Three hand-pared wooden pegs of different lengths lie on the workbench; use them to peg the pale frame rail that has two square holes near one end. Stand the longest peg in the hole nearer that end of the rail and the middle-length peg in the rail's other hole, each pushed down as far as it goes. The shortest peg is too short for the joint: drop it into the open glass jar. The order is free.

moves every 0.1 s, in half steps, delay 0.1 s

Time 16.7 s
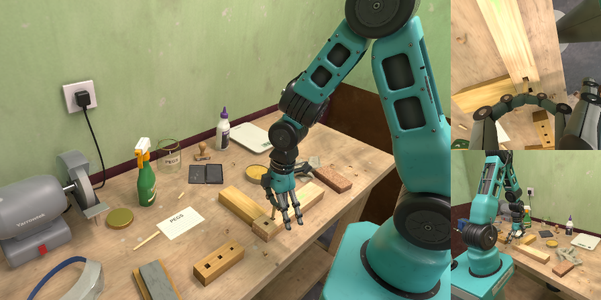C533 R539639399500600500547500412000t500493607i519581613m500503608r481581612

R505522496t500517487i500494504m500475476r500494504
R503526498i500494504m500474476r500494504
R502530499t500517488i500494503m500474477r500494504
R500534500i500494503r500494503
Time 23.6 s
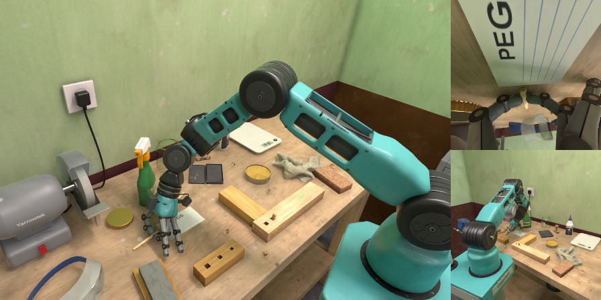C533 R459659386472587459575493434004t500488607i519585609m500507609r481575617

R528466504505500496500t500503499i500495504r500496502
R541460505510500490500t500502499i500495504m500498499r500498501
R551460505517500485500i500495504r500501499
R559460506522500479500i500497502r500503498
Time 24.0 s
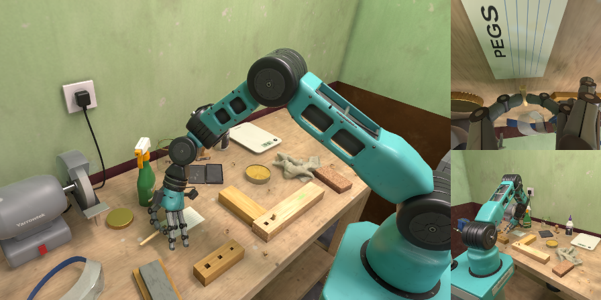C533 R466652387475590464574493433003t500488607i519579615m500506609r481571619

R566460506530500473500i500501499r500504498
R571462505533498468500
R575462504537498465500t500503499i500500499m500497499
R576466506538500464500i500498501m500496499r500499500
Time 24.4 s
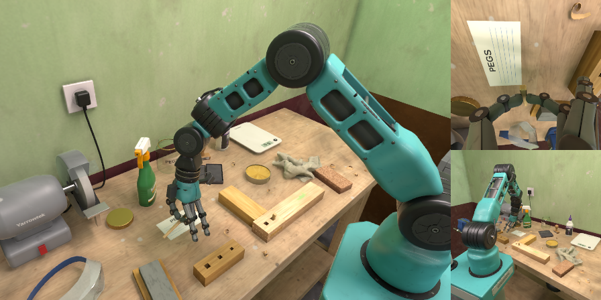C533 R482644389495599485573493432003t500488607i519578615m500506609r481576617

R575468507538500464500t500503498i500496503m500496498r500498501
R576472506538500464500t500504498i500496503m500494497r500497502
R575474504538500464500i500494503r500496502
R574476505540500463500i500497502r500496502
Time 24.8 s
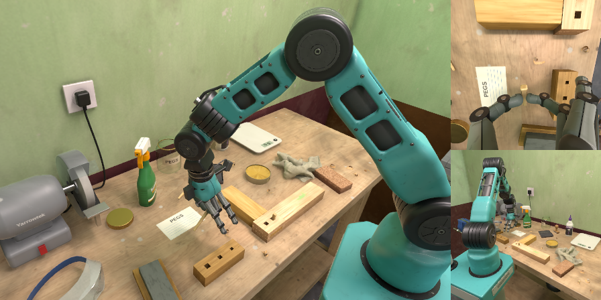C533 R499637391520597512572494430003t500489608i519574618m500507610r481573618

R576478506540500463500i500497501
R576482506538500464500
R571484505537500465500i500497501r500499501
R565488504532500469500
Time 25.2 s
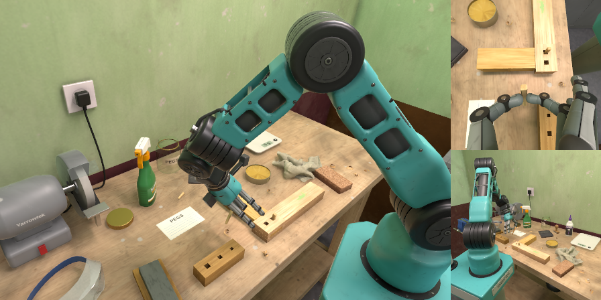C533 R516632393543582538570496429003t500489608i519570619m500507610r481570619

R562494504530500473500
R556498506523500478500m500495497
R551502505519500481500t500503498i500503499m500496498r500502499
R542508504513502488500i500504498r500504498
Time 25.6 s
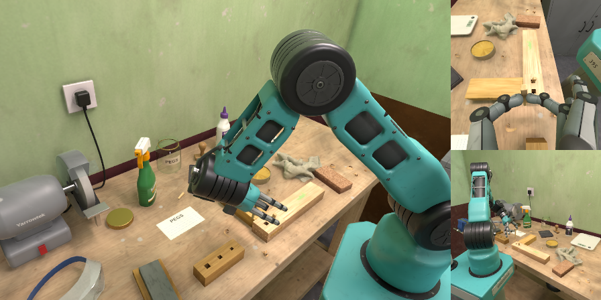C533 R529631394557563553570497428003t500489608i519569620m500507610r481570620

R531514502508502494500i500505498r500505497
R520518500503500498500i500504498
R509514498
hold
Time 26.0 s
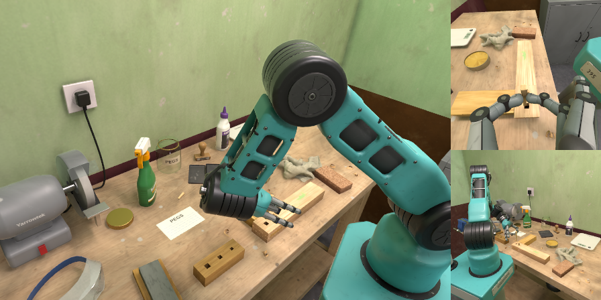C533 R535634395560558556569498428003t500489608i519575617m500507610r481574617

Ri500501499r500502499
hold
R500500500499500498500
R496504498504498492500
R492506496507496485500
